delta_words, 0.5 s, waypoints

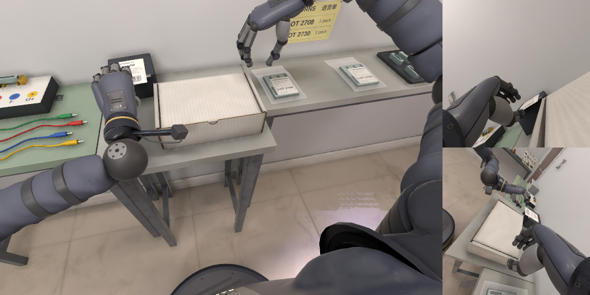R 88 280 457, -7 100 0, -99 -7 -7, 31, tips 15 24 124, 21 70 126, 4 70 125, -13 71 122, -28 73 109. L -218 325 424, -26 50 82, 15 86 -48, 23, tips 15 -28 124, 21 -65 125, 4 -66 125, -13 -67 121, -28 -69 109. Base. Head -24 53. Camera 423, 0 80 60, 100 0 0

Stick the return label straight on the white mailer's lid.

R right 0 open 1t500500500i500500500m500500500r500500500l500500500 L left 10 down 16 away 34 tipnear 3 tipright 1 close 9t500495500i500504500m500504500r500504500l500506500 B500500500
